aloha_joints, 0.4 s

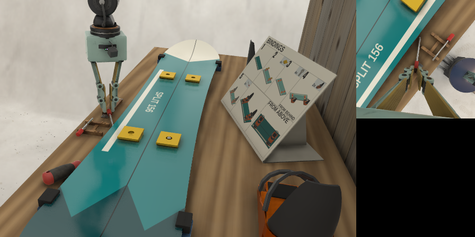R joints 77 38 106 0 36 76, 196 -729 5, 0 0 -100, -45 89 0, 12. Torso joints 20. Base. Camera -772 -1078 483, 88 10 -46, 14 -99 7
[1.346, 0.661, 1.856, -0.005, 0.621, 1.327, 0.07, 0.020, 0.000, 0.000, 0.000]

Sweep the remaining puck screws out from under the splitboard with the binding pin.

[1.369, 0.644, 1.902, -0.042, 0.574, 1.021, 0.00, 0.020, 0.000, 0.000, 0.000]
